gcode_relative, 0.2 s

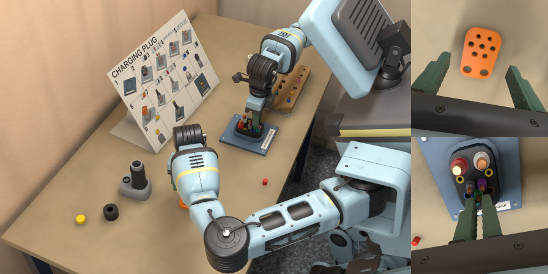R 453 -16 77, 0 -1 -100, 11 -99 1, 9. L 502 307 45, 0 -1 -100, 96 27 0, 76. Base. Camera 42 989 1091, 36 -60 -71, -86 -52 0

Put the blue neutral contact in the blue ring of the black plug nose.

T1 G91 G1 X-3.8 Y-17.0 Z14.2 A0.0 B0.0 C-5.5 S21.7
